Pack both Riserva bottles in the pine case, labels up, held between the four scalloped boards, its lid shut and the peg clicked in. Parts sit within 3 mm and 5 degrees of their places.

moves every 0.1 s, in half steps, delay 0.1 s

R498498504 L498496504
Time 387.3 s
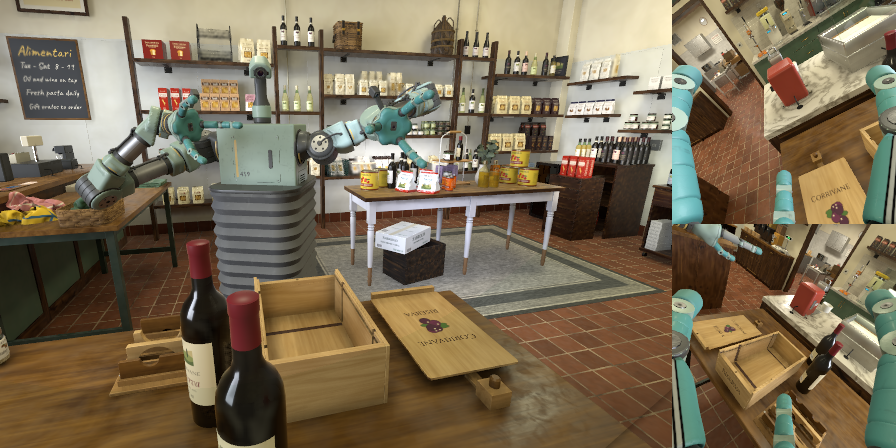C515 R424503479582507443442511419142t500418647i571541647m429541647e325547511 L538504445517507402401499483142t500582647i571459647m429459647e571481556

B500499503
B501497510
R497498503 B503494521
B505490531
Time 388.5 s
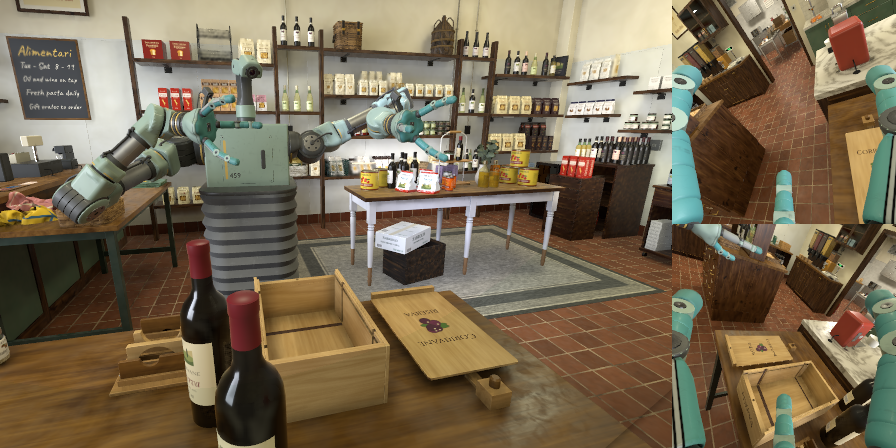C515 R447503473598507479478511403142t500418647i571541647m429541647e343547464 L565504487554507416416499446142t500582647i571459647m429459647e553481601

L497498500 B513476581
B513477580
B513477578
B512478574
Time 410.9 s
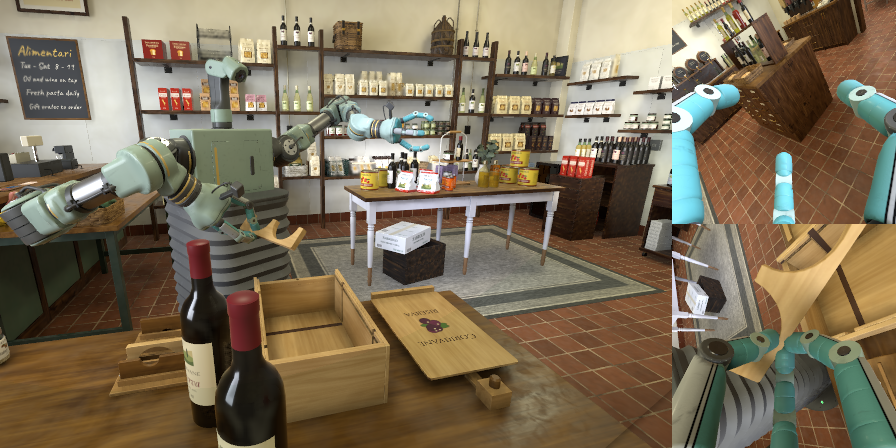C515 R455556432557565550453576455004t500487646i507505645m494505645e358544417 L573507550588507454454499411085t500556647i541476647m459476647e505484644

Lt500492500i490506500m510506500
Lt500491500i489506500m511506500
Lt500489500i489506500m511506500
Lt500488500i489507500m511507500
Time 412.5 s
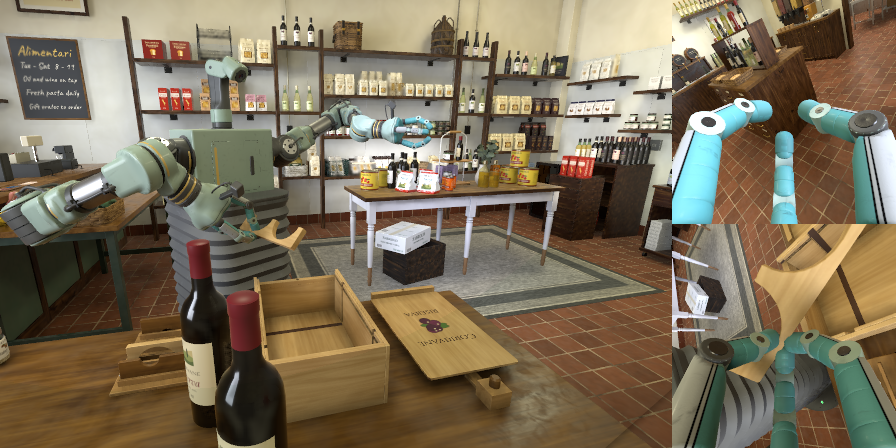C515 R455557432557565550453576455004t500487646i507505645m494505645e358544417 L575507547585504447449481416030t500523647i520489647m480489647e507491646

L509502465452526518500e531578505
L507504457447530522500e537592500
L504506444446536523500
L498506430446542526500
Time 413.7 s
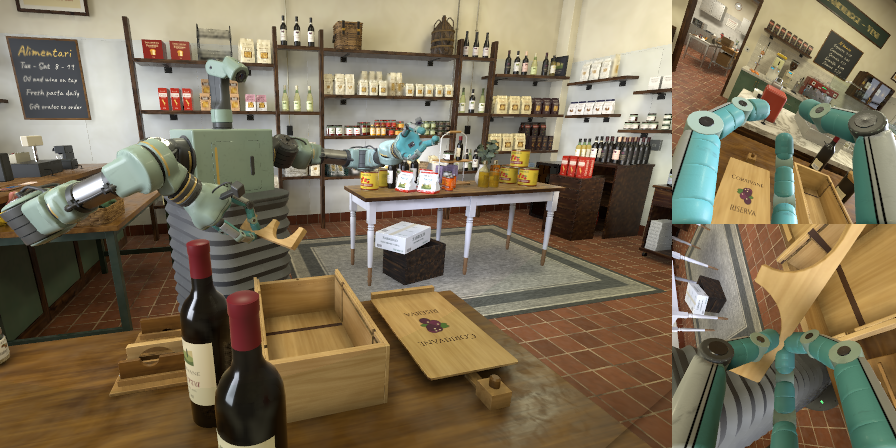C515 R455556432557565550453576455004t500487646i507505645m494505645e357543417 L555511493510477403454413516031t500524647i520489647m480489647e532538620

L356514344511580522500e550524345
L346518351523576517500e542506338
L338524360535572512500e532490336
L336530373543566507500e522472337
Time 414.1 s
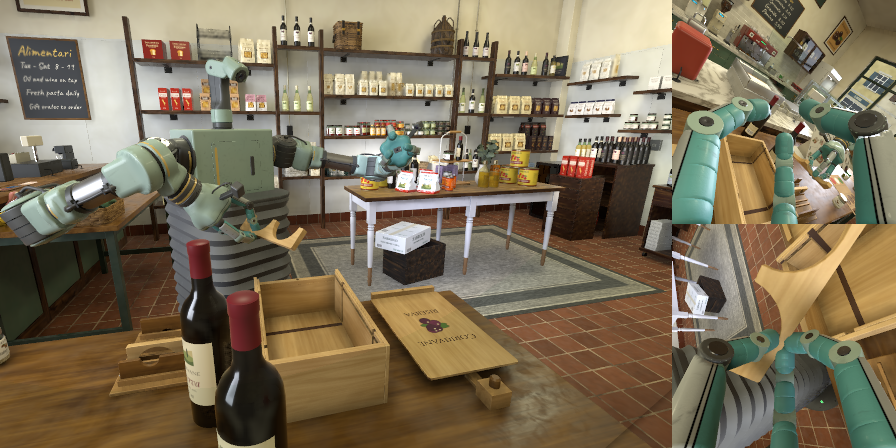C515 R455557432557565550453576455004t500487646i507505645m494505645e357544417 L531515469472487405471407522031t500524647i520489647m480489647e540541593

L340534387551560501500e511460339
L351540405556552494500e499452344
L362542421557542490500e490440355
L377544435558532484500e481438365
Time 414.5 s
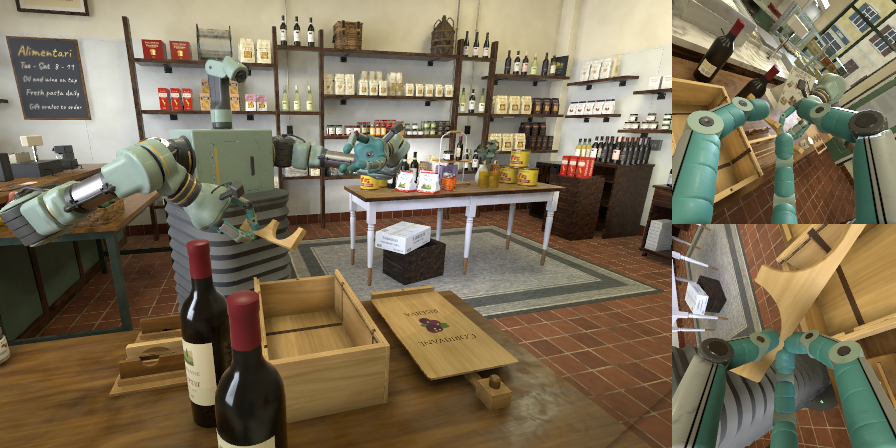C515 R455556431557565550453576455004t500487646i507505645m494505645e357543417 L503523451443516420473404500031t500524647i520489647m480489647e540533566

L394544449557522480500e474432376
L414542459554514477500e469434392
L430536468550508475500e465432405
L445530476546504476500e463440415
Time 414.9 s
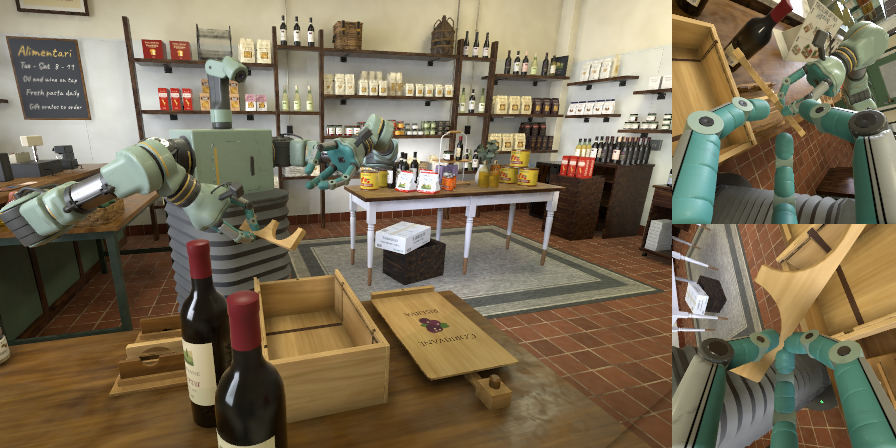C515 R455557431557565550453576455004t500487646i507505645m494505645e357544417 L487532443438547437460412473031t500524647i520489647m480489647e536521548

L457526481538500477500e464448428
L468518488531496481500e468458443
L478514493524496482500e473466457
L486508496517496486500
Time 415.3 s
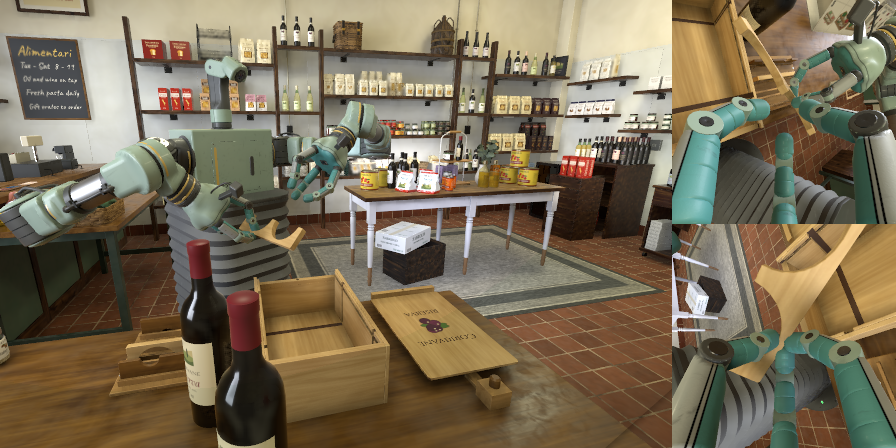C515 R455556431557565550453576455004t500487646i507505645m494505645e357543417 L480537440447568449450427454031t500524647i520489647m480489647e530513537

L492504499511498491500
L496502501
hold
hold
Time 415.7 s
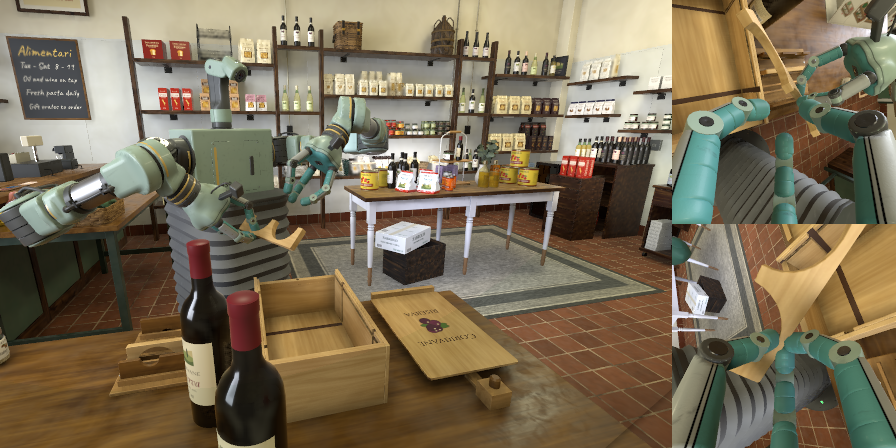C515 R455557431557565550453576455004t500487646i507505645m494505645e357544417 L479538440449571451448430452031t500524647i520489647m480489647e528511535

hold
hold
hold
L500496506
hold
L502496506
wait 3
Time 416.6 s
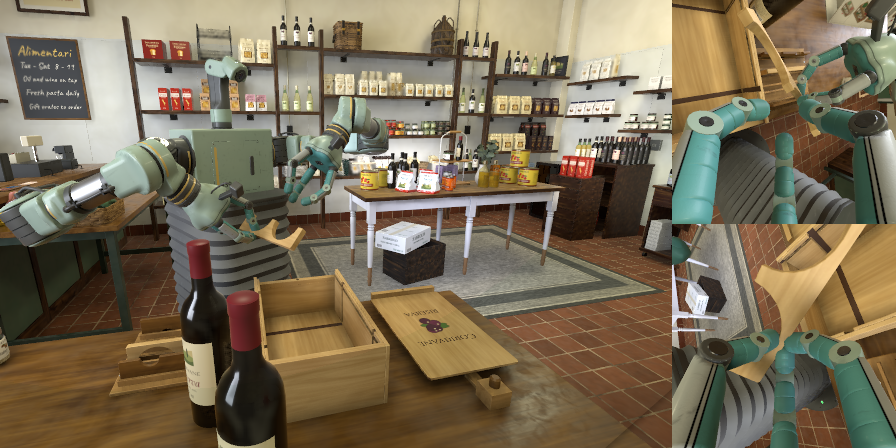C515 R455557431557565550453576455004t500487646i507505645m494505645e357544417 L480537440449571451448430452031t500524647i520489647m480489647e529511535

L496502501
L493506498
L488514492
L483520486
L479528482
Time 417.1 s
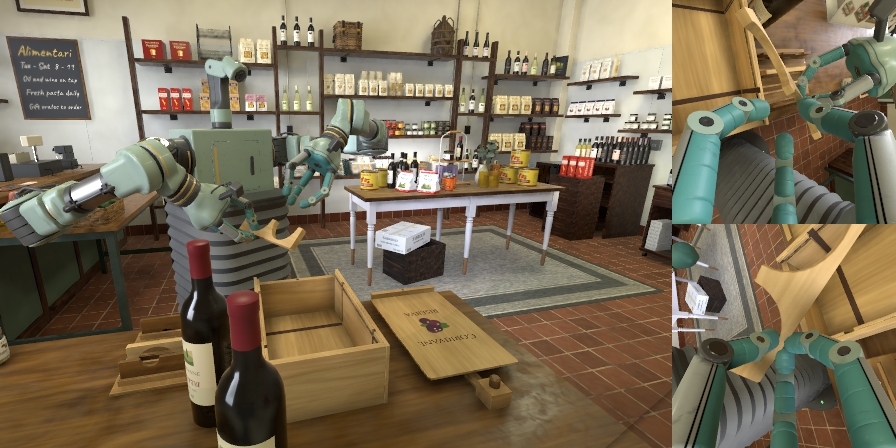C515 R455557431557565550453576455004t500487646i507505645m494505645e357544417 L478540438449571451448430452031t500524647i520489647m480489647e528512533

L473534478
L472536477
L472538477
L472536477
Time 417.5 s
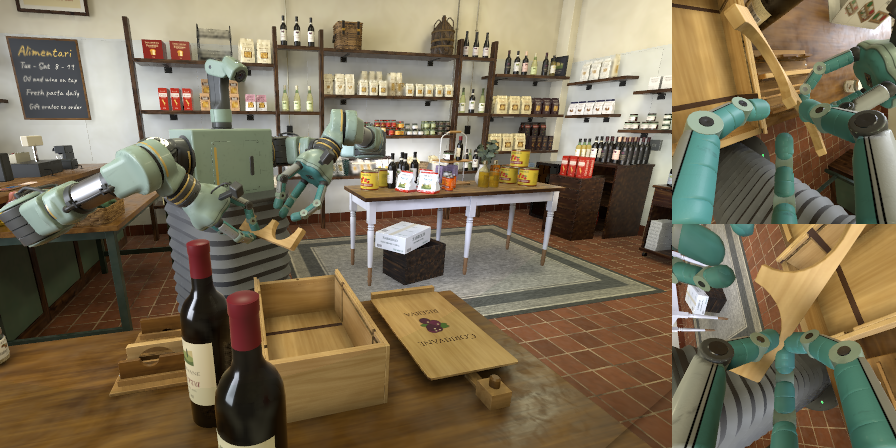C515 R455557431557565550453576455004t500487646i507505645m494505645e357543417 L473546434449571451448430452031t500524647i520489647m480489647e525515529

L473534478
L476528481
L481522487t500495500i496502500m504502500
L488514492t500494500i495503500m505503500
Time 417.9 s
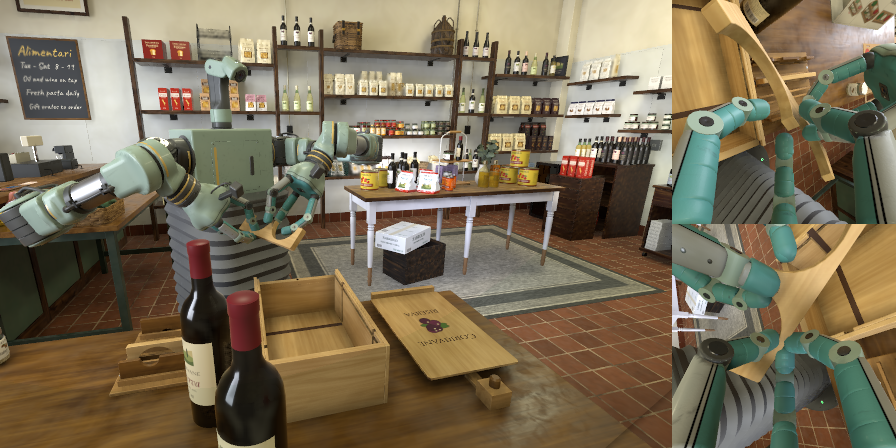C515 R455557431557565550453576455004t500487646i507505645m494505645e357543417 L469552430449571451448430452029t500523647i520489647m480489647e522519525

L492510497t500494500i495503500m505503500
Lt500494500i495503500m505503500
Lt500496500i495503500m505503500
Rt500513493i489493492m513492491 Lt500500499i499500499m505503499
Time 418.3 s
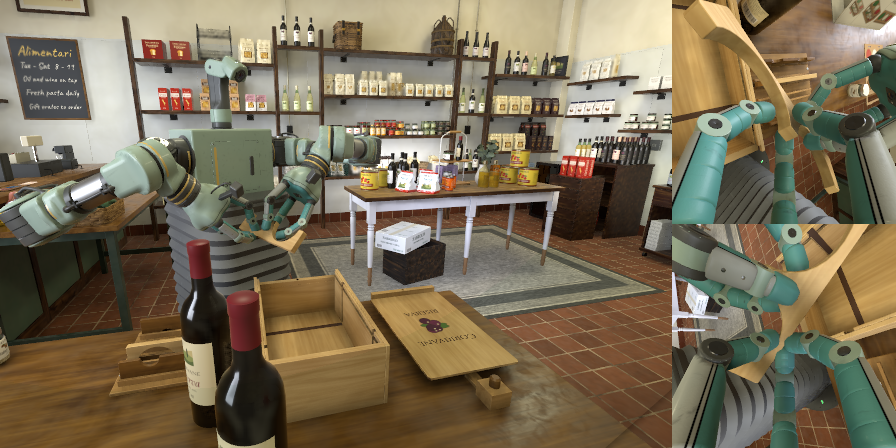C515 R455557431557565550453576455004t500487646i507505645m493505645e357544417 L468554429449571451448430452017t500517648i515491648m486492647e522520524

Lt500494497i493504496m506503496
Lt500485492i484510490m514509490
Lt500477488i477515484m521513484
Lt500476487i481516485m519514486
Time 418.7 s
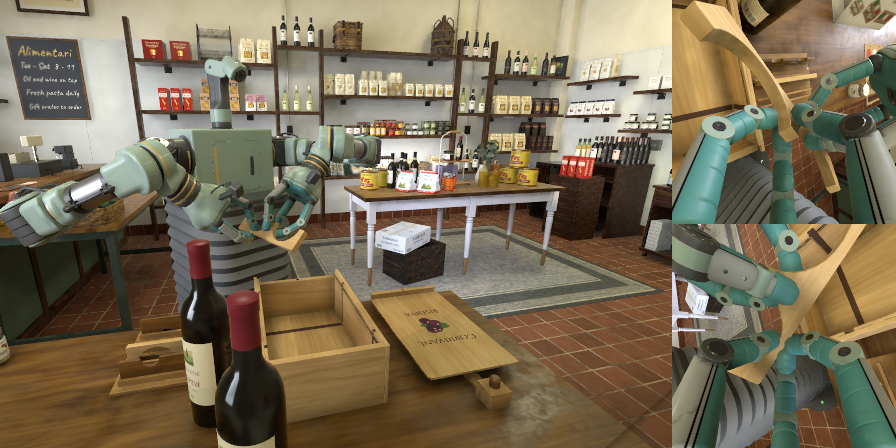C515 R455557431557565550453576455003t500488646i506506644m495506645e357544417 L468554429449571451448430452006t500515646i505493643m494493643e522520524

Li486515488m515514488
Lt500478488i487516489m515515488
Lm514515488
Li488517488m514516488
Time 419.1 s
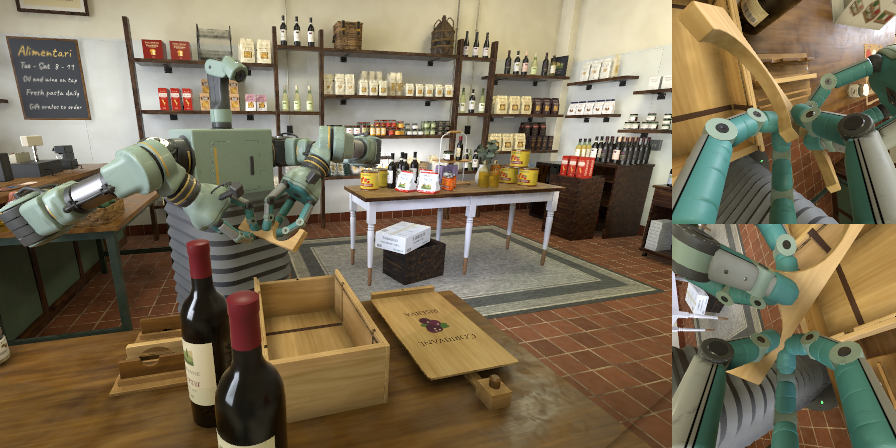C515 R455557431557565550453576455003t500488646i506506644m495506645e357544417 L468554429449571451448430452006t500516647i505493644m494494643e522520524

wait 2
Rt500507497i495496497m506495496 Lt500477487i489517489m512516489
Rt500499500i499500500m501500500
Rt500498500i501501500m499501500
Rt500498500i502501500m498501500
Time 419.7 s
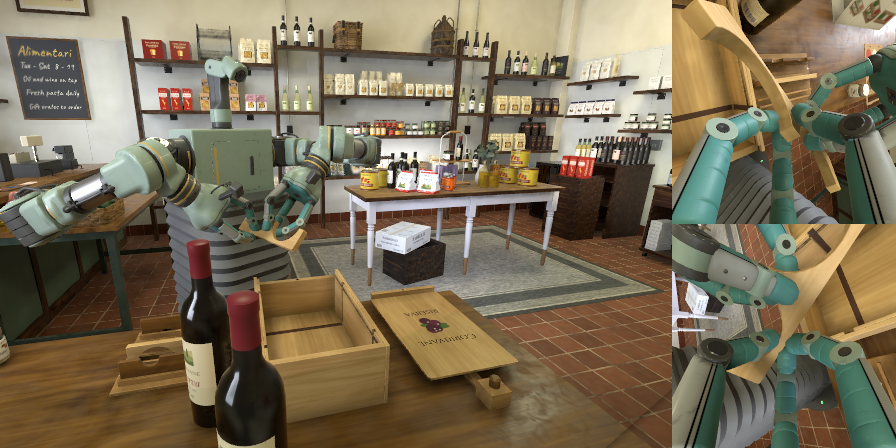C515 R455557431557565550453576455007t500485647i507507645m493507645e357544417 L468554429449571451448430452006t500516647i506494644m494494644e522520524

Rt500497499i503501499m497501499 Lt500476486i490518489m511517489
Rt500493499i508503500m491504500
Rt500485500i516508502m483508501 Li491518490m510517490
Rt500488501i515507502m484507502
hold
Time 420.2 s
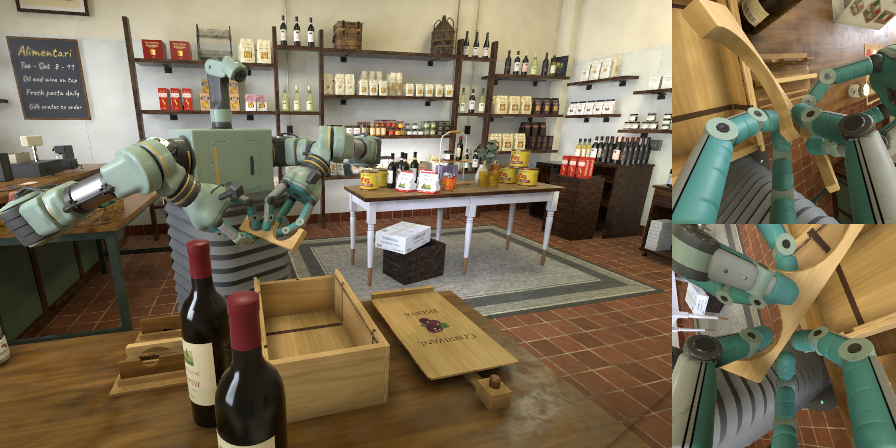C515 R455556431557565550453576455031t500474646i518512646m482512646e357543417 L468554429449571451448430452006t500516647i506494644m494494644e522520524

Li492518490m509518490
Rt500499500i503501500
Lt500475485i493519491m508518490
Rm499500500
hold
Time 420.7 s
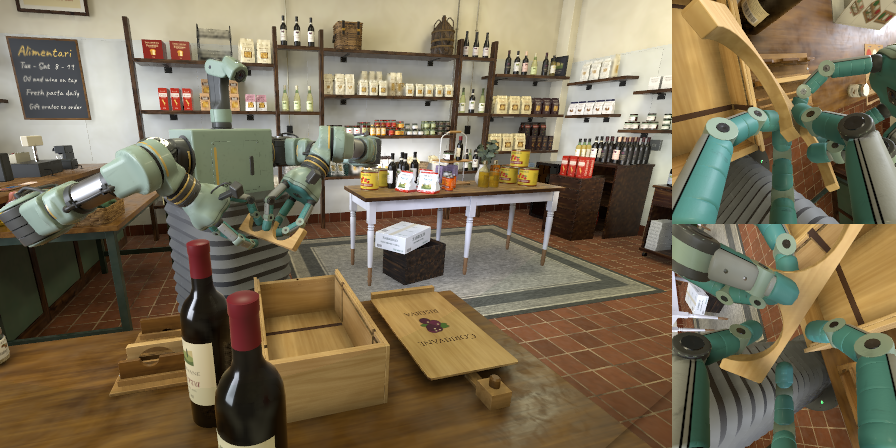C515 R455556431557565550453576455045t500470647i526515646m474515647e357543417 L468554429449571451448430452006t500516647i506494644m494494644e522520524

Li495519491m507518491
R497496503
R494492500
R492488497
R486480491
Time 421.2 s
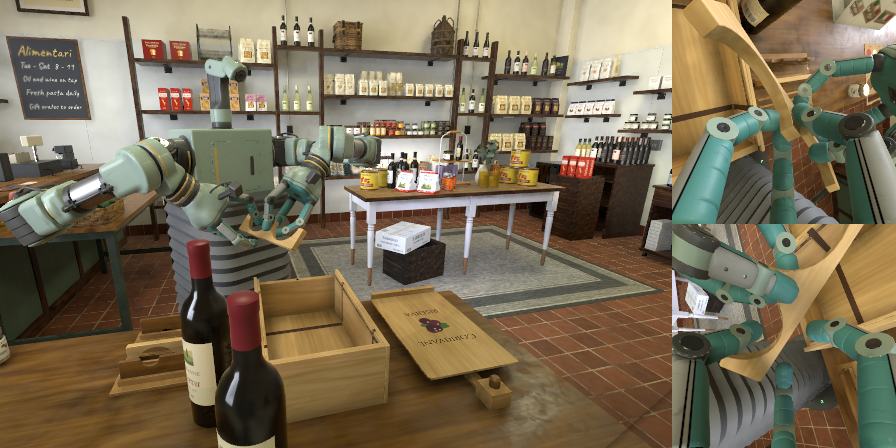C515 R454556431557565550453576455045t500470647i527515646m474515647e357543417 L468554429449571451448430452006t500516647i506494644m494495644e522520524

R480474486
R470464478
R462454472
R458448467
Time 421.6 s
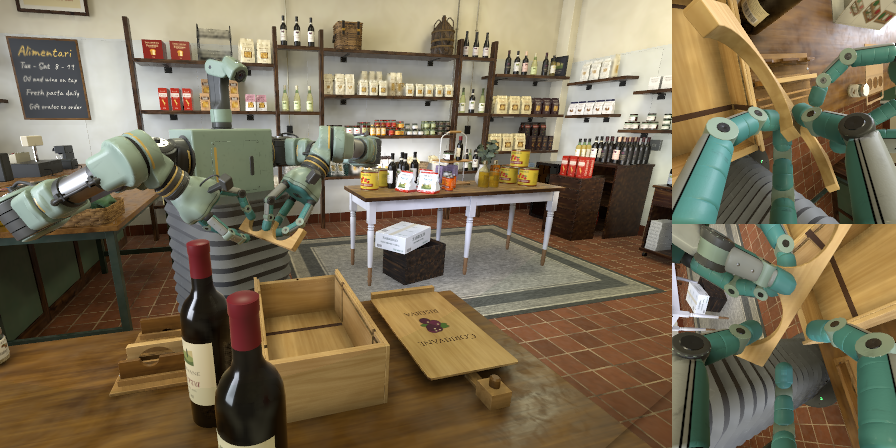C515 R449550426558565550453576455045t500470647i527515646m474515647e354540417 L468554429449571451448430452006t500516647i506494644m494495644e522520524

R457448466 Lt500474484i495518492m506518491
R462454472
R472466480
R485478489
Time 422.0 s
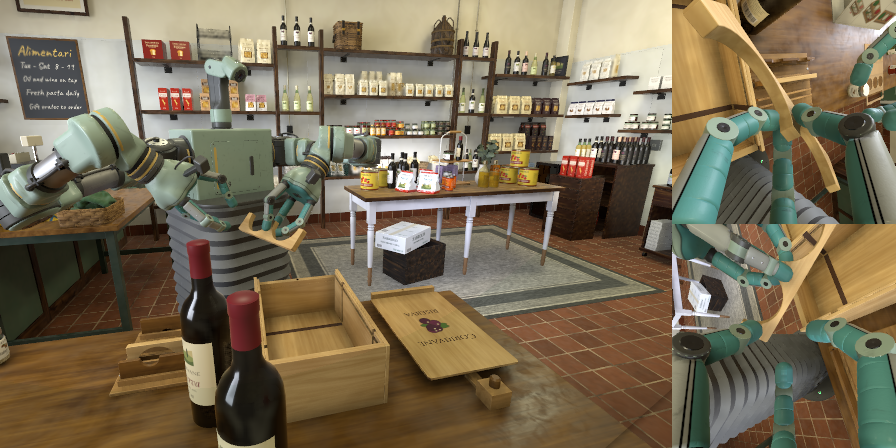C515 R443543421558565550453576455045t500470647i527515646m474515647e351535417 L468554429449571451448430452006t500516647i506494644m494495644e522520524

hold
R498494501
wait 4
R500496506 Lt500473483
hold
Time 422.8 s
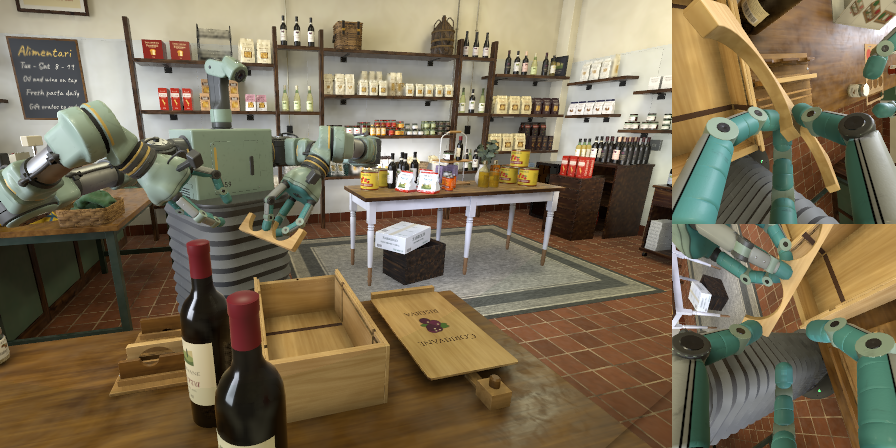C515 R442542420557565550453576455045t500470647i527515646m474515647e350534417 L468554429449571451448430452006t500516647i506494644m494495644e522520524

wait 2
R500488503
R500476503
R501460504
R501450504
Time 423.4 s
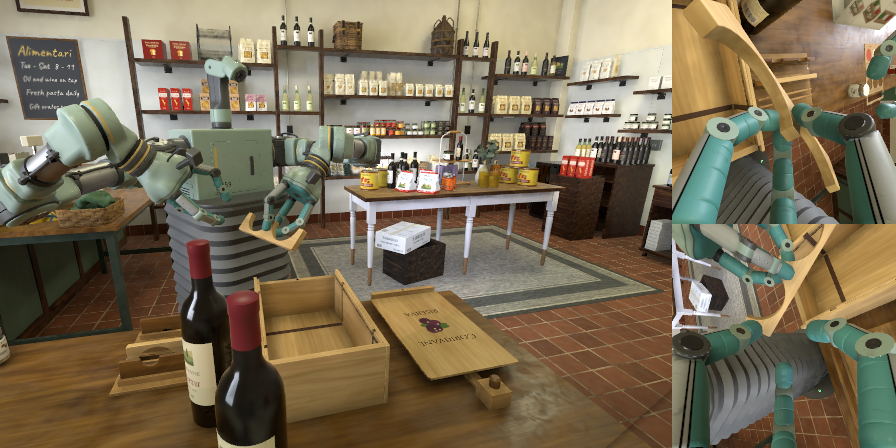C515 R442540420557565550453576455045t500470647i527515646m474515647e351533417 L468554429449571451448430452006t500516647i506494644m494495644e522520524

R500452506
R498462504
R498476504
hold
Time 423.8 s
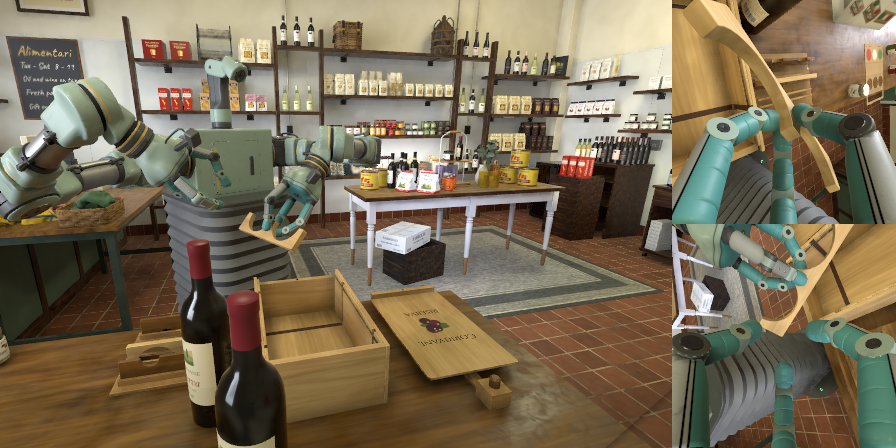C515 R442533420557565550453576455045t500470647i527515646m474515647e353530416 L468554429449571451448430452006t500516647i506494644m494495644e522520524

R501494504
hold
hold
hold
B501499500
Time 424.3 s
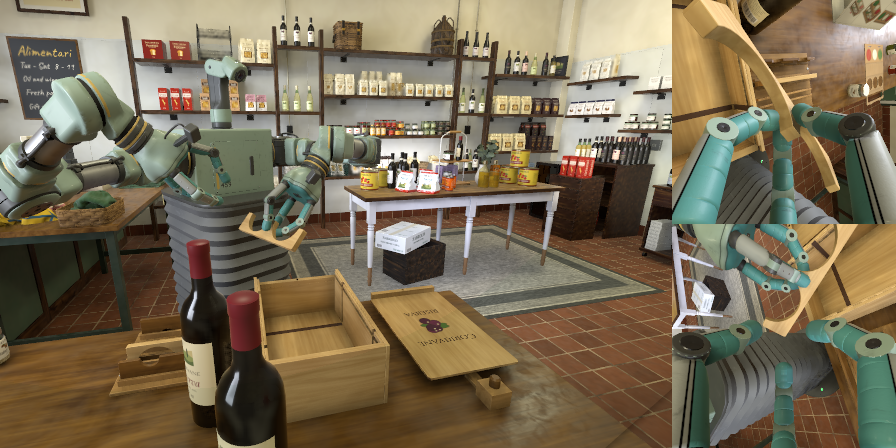C515 R442532420557565550453576455045t500470647i527515646m474515647e353529416 L468554429449571451448430452006t500516647i506494644m494495644e522520524

B507496501
B518489502
B529481504
B537476505
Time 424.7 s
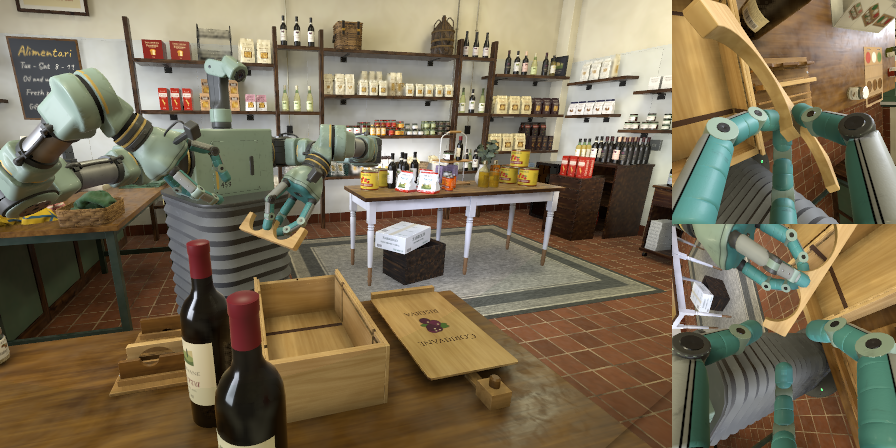C515 R444531415557565550453576454045t500470647i527515646m474515647e356529408 L471553423450571450448429452006t500516647i506494644m494495644e523520516

B540475505
B536477504
B527483503
B514491502
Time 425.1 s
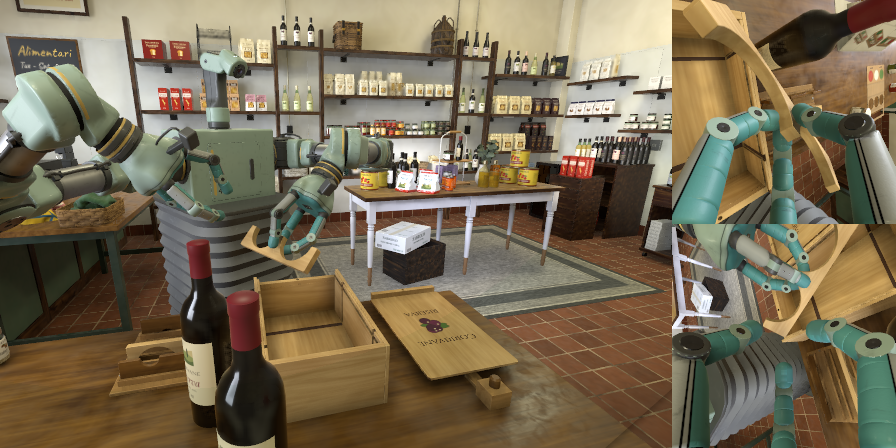C515 R451533393556565551454576455045t500470647i527515646m474515647e361529390 L477555402450571451449430450006t500516647i506494644m494495644e528520501

hold
hold
hold
hold
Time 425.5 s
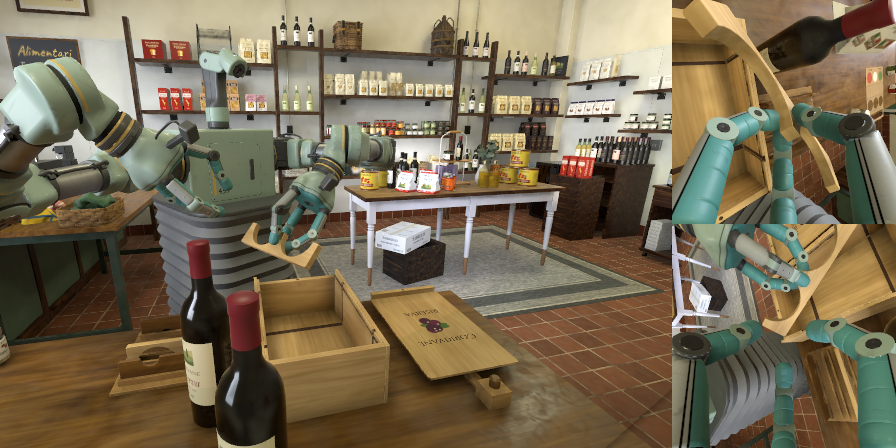C515 R450531397557565550454576453045t500470647i527515646m474515647e361529389 L476553406450571450449429451006t500516647i506494644m494495644e529519501

hold
hold
hold
hold
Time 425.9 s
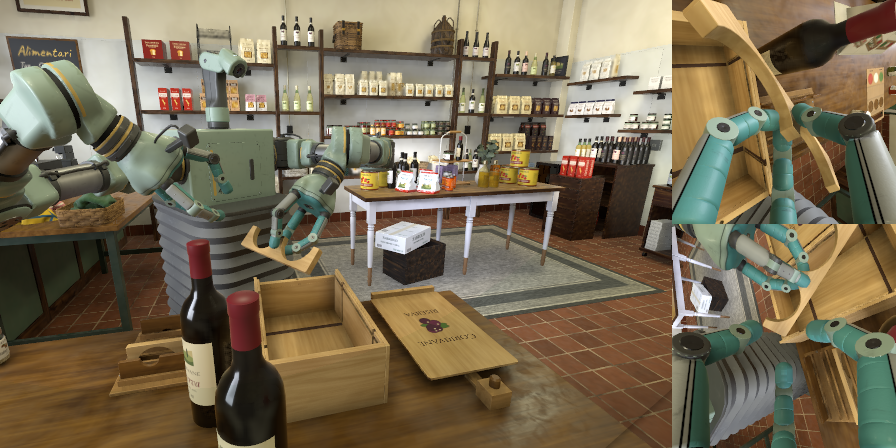C515 R451532394556565551454576454045t500470647i527515646m474515647e362529389 L477554403450571451449430450006t500516647i506494644m494495644e528520500

R498494510
hold
hold
hold
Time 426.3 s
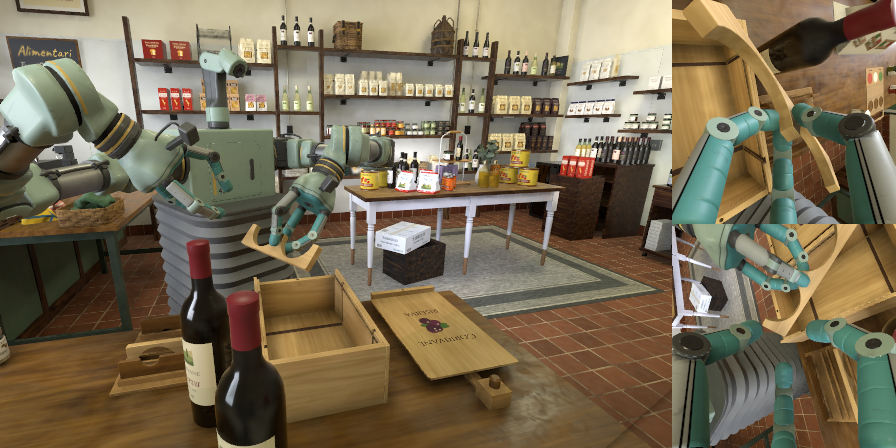C515 R451532395557565551454576454045t500470647i527515646m474515647e362529389 L477554404450571450449430451006t500516647i506494644m494495644e528520500

L501502507502496499500t500474484i496517493m505517493
L502504517503488497500t500476485i497516493m504516493
L501512531508476493500t500477486i498516494m504515494
L503522543512464489500t500478487i498515494m503515494
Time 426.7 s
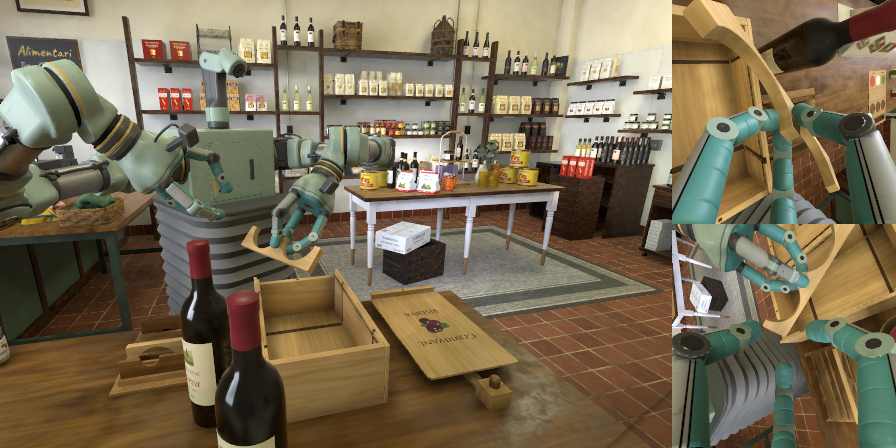C515 R451532395556565551454576454045t500470647i527515646m474515647e362529389 L477555406455573449451432446006t500516646i507494644m493494644e529518502

L503532556519454486500t500478488i498515495
L506538561524446485500t500479488i498514495m503514495
L505542567526440488500
L505544567529436491500m502514495
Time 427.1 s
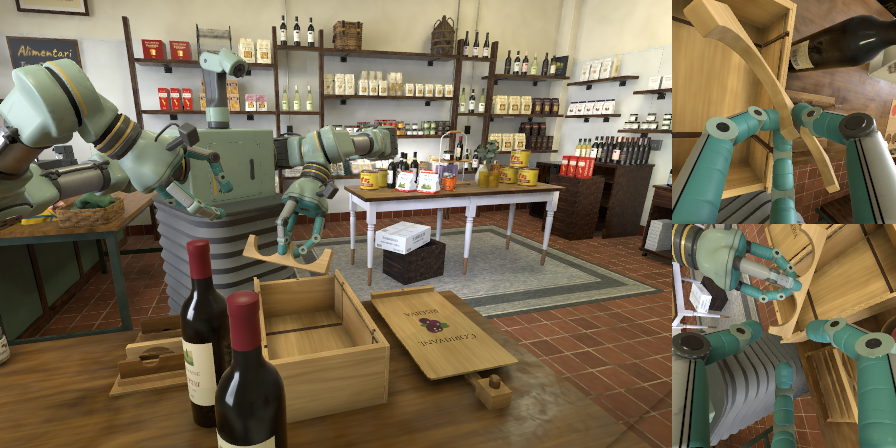C515 R451532395556565551454576454045t500470647i527515646m474515647e362529389 L478562415477583448465444425007t500516647i507494644m493494644e531511505

L505546567530436492500
L507546566532436494500
L508546564530438498500
L507546563528440499500
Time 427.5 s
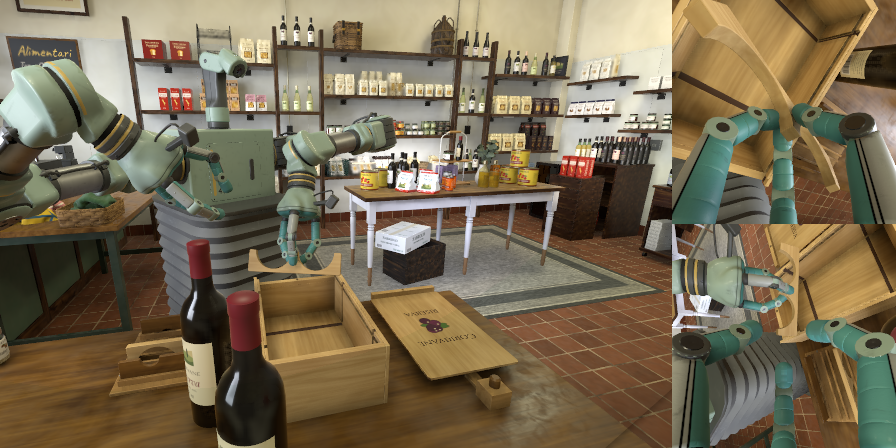C515 R451532395556565551454576454045t500470647i527515646m474515647e362529389 L481572428500592462500462408007t500516647i507494644m493495644e528506502

L506544553524450500500t500480489i499513496m502513495
L506542543520460501500
L502534527513476502500
L500524516
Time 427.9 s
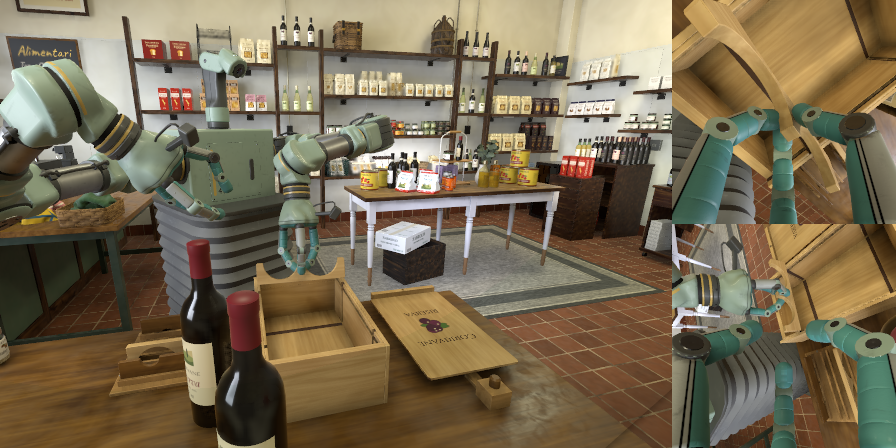C515 R451532395556565551454576454045t500470647i527515646m474515647e362529389 L482579435507596473521472406007t500516647i507494644m493495644e526507500

L501512507503496500500
hold
hold
hold
L497502503499500498500
